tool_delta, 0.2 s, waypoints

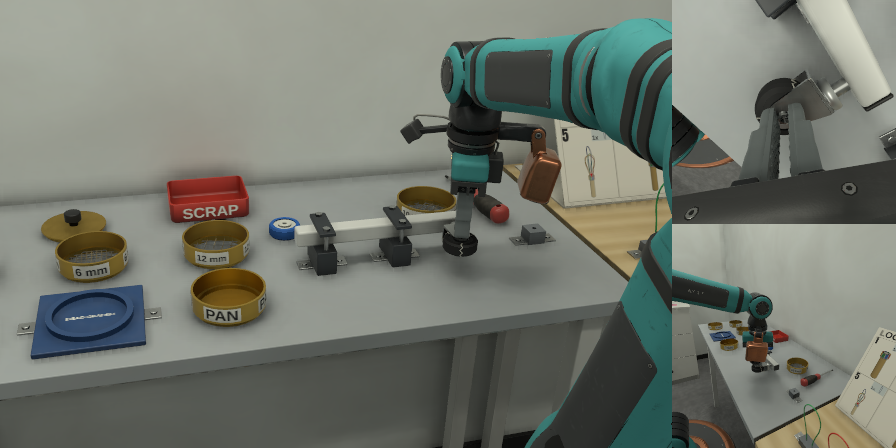R 194 498 963, 0 100 -1, 15 1 99, 9. Camera 576, 1 46 89, 100 -2 0

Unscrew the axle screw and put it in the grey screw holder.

R500501500499500429491
